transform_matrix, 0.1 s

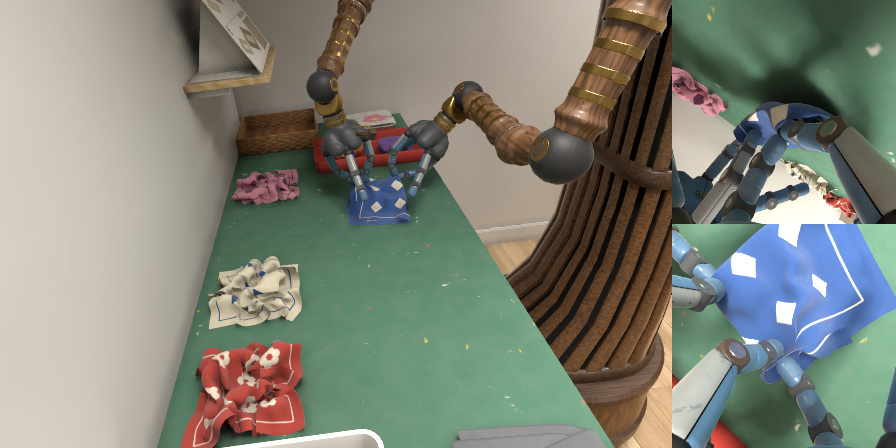R 616 -111 71, -26 0 -97, 96 1 -26, 0, tips 0 -14 181, 146 0 157, 0 3 171, -146 0 157. L 508 -111 70, 71 1 -71, -71 -1 -71, 0, tips 0 8 177, 146 0 157, 0 -9 172, -146 0 157. Base. Camera 706 1048 644, -1 -85 -52, -99 7 -10
right matrix: -0.013 0.965 -0.262 0.616 1.000 0.012 -0.002 -0.111 0.001 -0.262 -0.965 0.071; gripper: 0.000; thumb: 0.000 -0.014 0.181; index: 0.146 0.000 0.157; middle: 0.000 0.003 0.171; ring: -0.146 0.000 0.157
left matrix: 0.014 -0.707 0.707 0.508 -1.000 -0.006 0.014 -0.111 -0.006 -0.707 -0.707 0.070; gripper: 0.000; thumb: 0.000 0.008 0.177; index: 0.146 0.000 0.157; middle: 0.000 -0.009 0.172; ring: -0.146 0.000 0.157
base: 0.000 0.000 0.000

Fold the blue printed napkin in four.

right matrix: -0.012 0.966 -0.260 0.616 1.000 0.011 -0.004 -0.124 -0.002 -0.260 -0.966 0.062; thumb: 0.000 -0.003 0.175; middle: 0.000 -0.006 0.164; ring: -0.146 0.000 0.158
left matrix: 0.009 -0.707 0.708 0.507 -1.000 -0.007 0.006 -0.125 0.001 -0.708 -0.707 0.059; thumb: 0.000 0.001 0.173; middle: 0.000 -0.001 0.167
